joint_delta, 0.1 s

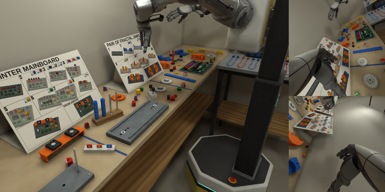R joints 37 76 -36 132 49 -35 -7, 630 -236 299, 69 3 -72, 25 93 27, 104, tips 9 -10 133, 25 112 135, 6 113 135, -11 113 131. L joints 19 108 -22 135 112 -40 -19, 458 360 244, 0 0 -100, -57 82 0, 104, tips 9 10 133, 25 -112 135, 6 -113 135, -11 -113 131. Torso joints 735. Base. Camera -223 1293 533, 54 -71 -45, -80 -60 0

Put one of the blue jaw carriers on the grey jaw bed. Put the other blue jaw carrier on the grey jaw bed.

R478529504523631421561500t500500500i500500500m500500500r500500500 L500500500500500499500500
